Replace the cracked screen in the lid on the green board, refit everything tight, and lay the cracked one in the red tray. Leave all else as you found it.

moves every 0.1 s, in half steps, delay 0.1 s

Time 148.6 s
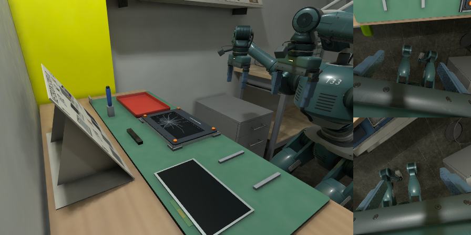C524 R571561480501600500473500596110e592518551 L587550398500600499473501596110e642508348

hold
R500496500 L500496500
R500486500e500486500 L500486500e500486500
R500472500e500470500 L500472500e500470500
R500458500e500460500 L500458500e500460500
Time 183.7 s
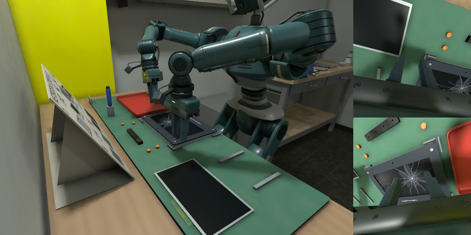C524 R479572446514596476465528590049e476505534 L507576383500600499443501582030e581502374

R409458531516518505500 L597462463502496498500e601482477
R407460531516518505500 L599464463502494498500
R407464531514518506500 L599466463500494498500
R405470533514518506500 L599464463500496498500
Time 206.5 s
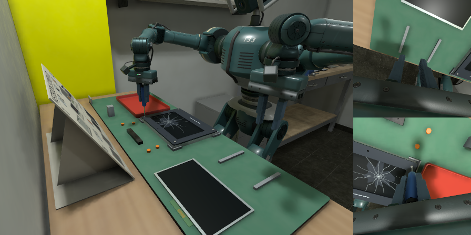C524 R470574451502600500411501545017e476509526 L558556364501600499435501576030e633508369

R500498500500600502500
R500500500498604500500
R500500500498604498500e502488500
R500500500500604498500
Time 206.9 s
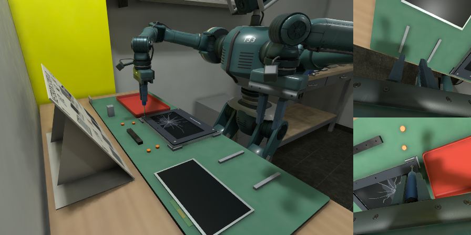C524 R470573451501600500465501594017e476508526 L558556364501600499435501576030e633508369

R500500500500606500500
R500502500500606500500
R500500500500604500500e504486496
R500500500500604500500
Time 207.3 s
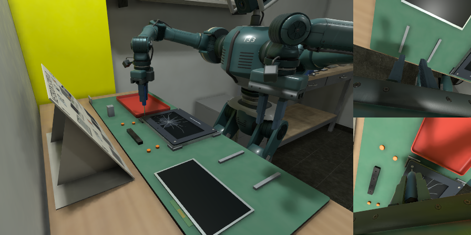C524 R470573451501600500542500591017e477506526 L558556364501600499435501576030e633508369

R500498500500604500500
R502500500500604500500
R500500500500606500500
R500500500500606500500e506482496
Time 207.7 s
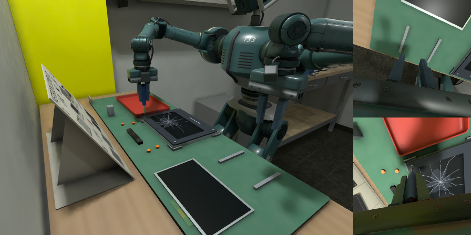C524 R470573451501600500597499526017e478502525 L558556364501600499435501576030e633508369

R500500500500606500500
R500500500500604500500
R500500500500604500500
R500500500500604500500
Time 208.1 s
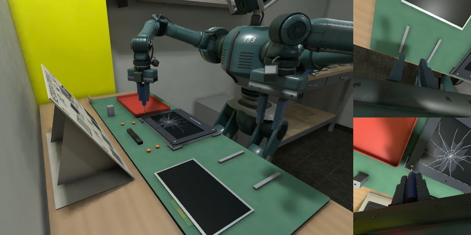C524 R470573451501600500591499458017e479500524 L558556364501600499435501576030e633508369

R500500500500604500500e508480494
R500500500500606500500
R500498500500606500500
R500498500500604500500
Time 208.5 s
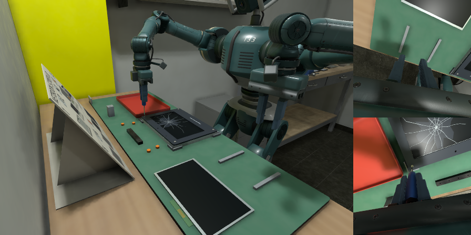C524 R470573451501600500534500406017e480496523 L558556364501600499435501576030e633508369

R502500500500604500500
R500502500500598500500e512480490
R500512500500562500500
R500518500500514500500
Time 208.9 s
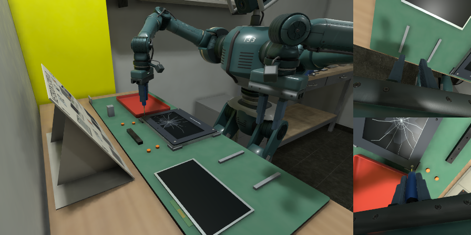C524 R470574451501600500461500408017e482492521 L558556364501600499435501576030e633508369

R500516500500460500500
R498510500500416500500
R498510500500396498500
R498510500500394498500
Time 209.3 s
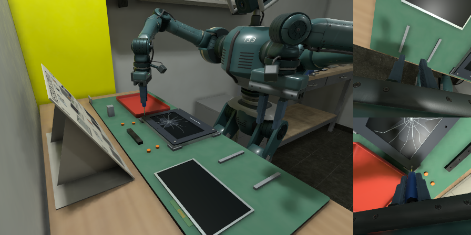C524 R470575451501600500500500400017e481494522 L558555364501600499435501576030e633508369

R498512502500394500500
R498512502500394500500e492518506
R498512502500392500500e494514504
R498512502500392500500
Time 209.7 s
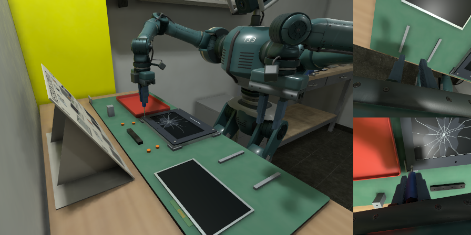C524 R470575451501600500577499436017e479499523 L558555364501600499435501576030e633508369

R498512502500392500500
R498512502500394500500
R498512500500394500500
R498512500500394500500
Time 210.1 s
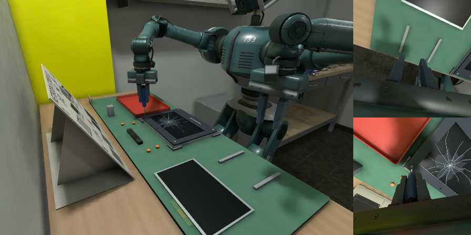C524 R470575451501600500600499499017e478501524 L558556364501600499435501576030e633508369

R498512500500392500500e496514502
R498512502500392500500e496512504
R498512502500394500500e496514504
R498512500500394500500e496514504
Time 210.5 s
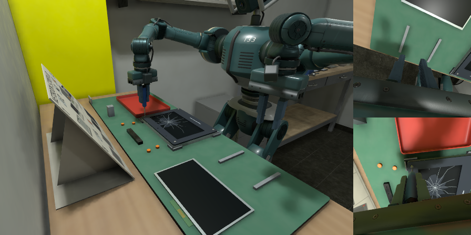C524 R470575451501600500564499577017e477504525 L558556364501600499435501576030e633508369

R498512500500392500500
R498512500500392500500
R498512500498394500500
R498512500498394500500
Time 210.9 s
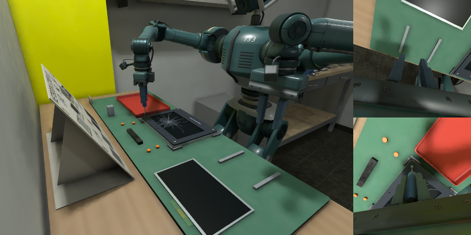C524 R470575451501600500491500600017e477507525 L558556364501600499435501576030e633508369

R498512500500392500500
R498512500500392500500e498510502
R498512500500394500500e500504502
R498512500500400500500
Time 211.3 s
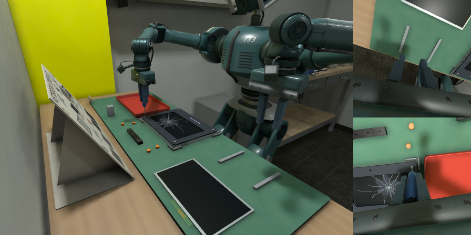C524 R470575451501600500423501563017e476509526 L558556364501600499435501576030e633508369

R498512500500436500500
R498512500498476500500
hold
hold
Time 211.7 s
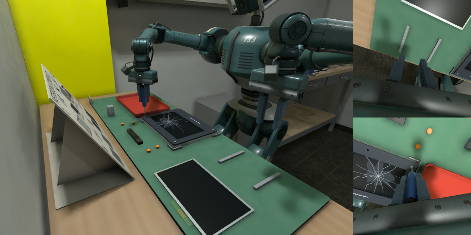C524 R470575451501600500408501540017e476509526 L558555364500600499435501576030e633508369

R498500500
R498490500500506500500
R498488500500542500500
R500492500500582500500
R500498500500600500500
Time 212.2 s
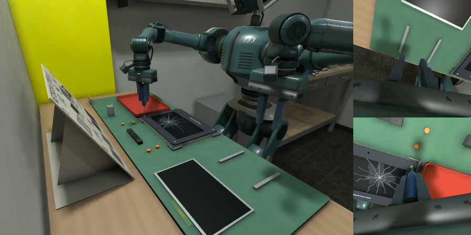C524 R469573451501600500414501551017e476509526 L558556364501600499435501576030e633508369

R500500500500604500500
R500500500500604500500e502488498
R500500500500606500500
R500500500500606500500
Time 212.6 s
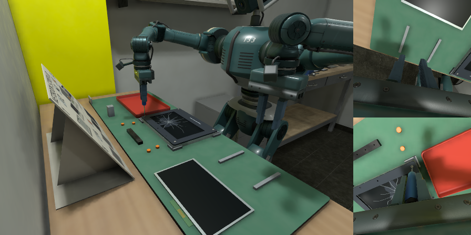C524 R470573451501600500484500599017e477506526 L558555364501600499435501576030e633508369

R502502500500604500500e504486498
R502500500500604500500
R500498500500604500500
R500500500500604500500
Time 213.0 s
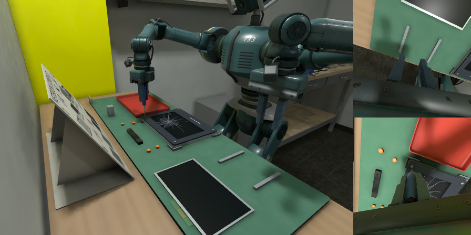C524 R470573451501600500550499586017e477504525 L558556364501600499435501576030e633508369

R500502500500606500500e506484496
R500500500500606500500
R500498500500604500500
R500500500500604500500
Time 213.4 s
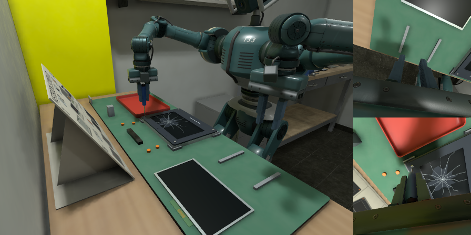C524 R470573451501600500599499516017e479501525 L558556364501600499435501576030e633508369

R500500500500606500500
R500500500500604500500
R500500500500604500500e508480494
R500500500500604500500
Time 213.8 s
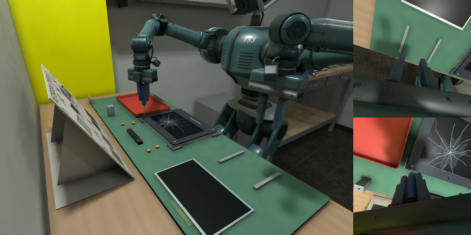C524 R470573451501600500581499441017e480498524 L558556364501600499435501576030e633508369

R500500500500606500500
R500500500500606500500
R500500500500604500500
R500498500500604500500e512476490
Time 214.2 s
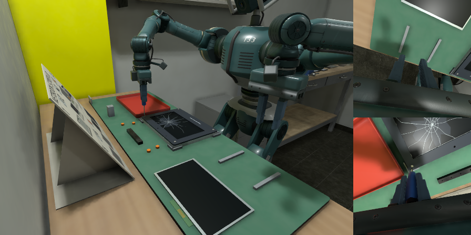C524 R470573451501600500515500401017e481494523 L558556364501600499435501576030e633508369

R502500500500598500500
R500510500500562500500
R500520500502514500500e492520500
R500516500500460500500e484534507
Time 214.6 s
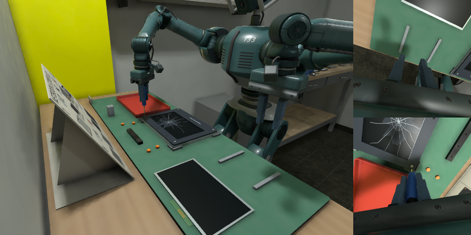C524 R470574451501600500460500408017e482493521 L558556364501600499435501576030e633508369

R500510500500416498500
R498510500500396498500
R498510500500394500500
R500510502500394500500
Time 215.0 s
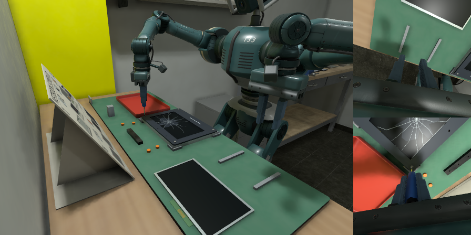C524 R470575451501600500509500400017e480497523 L558556364501600499435501576030e633508369

R498510502500392500500
R498510502500392500500e494514504
R498510500500394500500
R498510500500394500500
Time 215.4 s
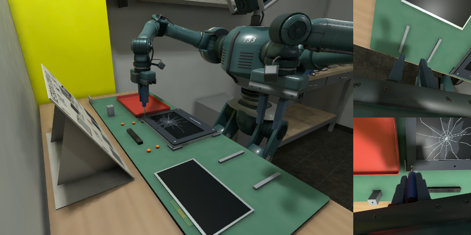C524 R470575451501600500577499436017e479500524 L558555364501600499435501576030e633508369

R498510500500392500500
R498510502500392500500
R498510502500392500500
R498510500500394500500e496514502
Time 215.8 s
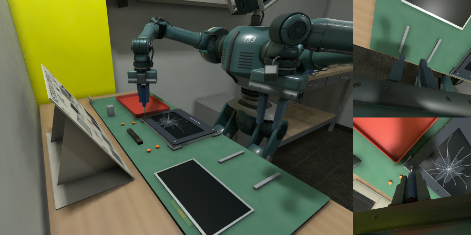C524 R470575451501600500598499519017e477504525 L558556364501600499435501576030e633508369

R498510500500394500500e498508502
R498510500500394500500
R498510500500392500500
R498510500500392500500
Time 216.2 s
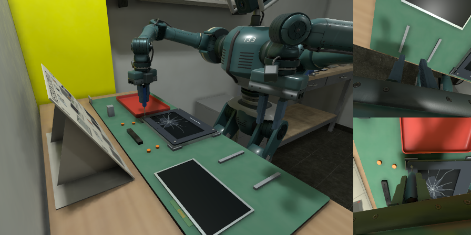C524 R470575451501600500556499583017e477506525 L558556364501600499435501576030e633508369

R498512500500392500500
R498512500498392500500
R498512500498394500500e498506504
R498512500500394500500e498508502
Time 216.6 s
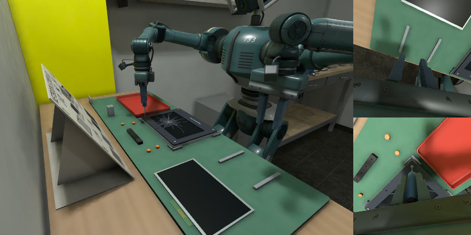C524 R470575451501600500480500598017e476508526 L558555364501600499435501576030e633508369

R498512500500392502500e498510502
R498512500500392500500
R498512500500400500500
R498512500500438500500
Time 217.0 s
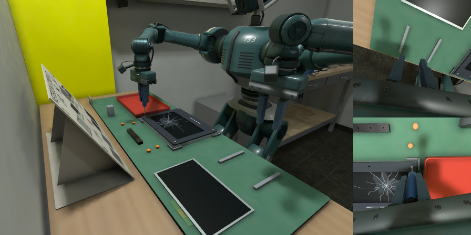C524 R470575451501600500417501556017e476510526 L558556364501600499435501576030e633508369

R498512500498476500500
hold
hold
R498500500
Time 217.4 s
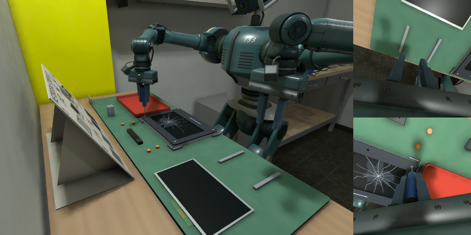C524 R470575451501600500408501539017e476510526 L558555364501600499435501576030e633508369

R498490500500506500500
R498488500500544500500
R500492500500582500500
R500498500500600500500
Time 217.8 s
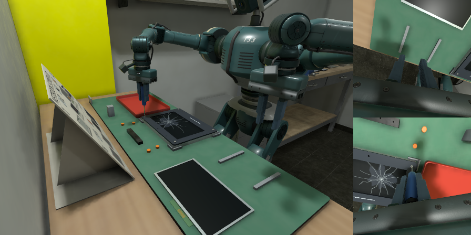C524 R470573451501600500425501566017e476509526 L558556364501600499435501576030e633508369

R500500498500604500500e504484498
R500500500500604500500
R500500500500606500500
R500500500500606500500
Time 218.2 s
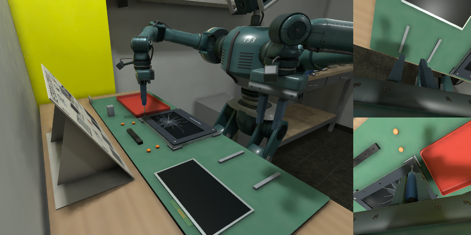C524 R470573451501600500484500599017e477507526 L558556364501600499435501576030e633508369

R500500500500604500500
R502500500500604500500
R502500500500604500500e504484498
R500500500500604500500
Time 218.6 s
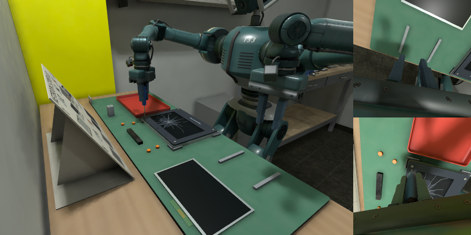C524 R470573451501600500558499581017e477506526 L558556364501600499435501576030e633508369

R500500500500606500500
R500500500500606500500
R500500500500604500500
R500500500500604500500e506482498
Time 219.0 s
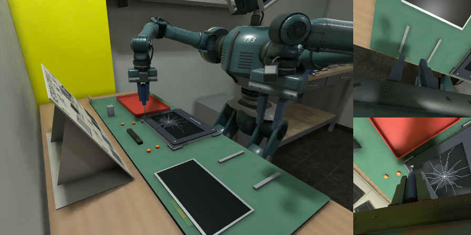C524 R470573451501600500600499506017e478502525 L558556364501600499435501576030e633508369

R500500500500604500500
R500498500500604500500
R500500500500606500500
R500500500500606500500
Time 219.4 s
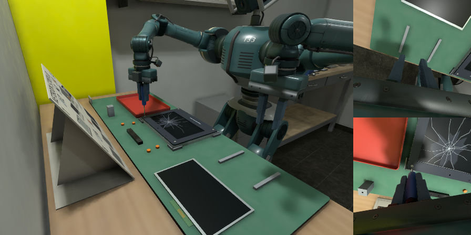C524 R470573451501600500581499441017e479500524 L558556364501600499435501576030e633508369

R502500500500604500500e508480494
R500500500500604500500
R500500500500606500500
R500500500500606500500
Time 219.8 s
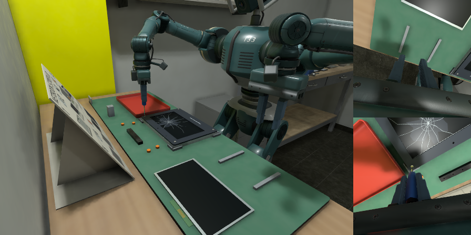C524 R470573451501600499505499400017e481495523 L558556364501600499435501576030e633508369

R500502500502596500500
R500510500500560500500
R500518500500516500500
R500516502500460500500
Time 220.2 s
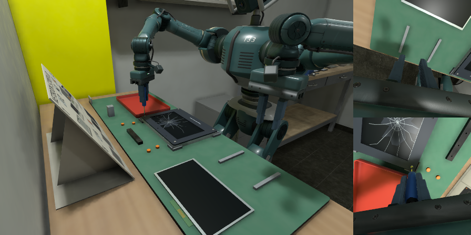C524 R470574451501600500461500408017e481494522 L558556364501600499435501576030e633508369

R498510500500416500500e494514502
R498510500500398500500
R498510500500394500500
R498510500500392500500
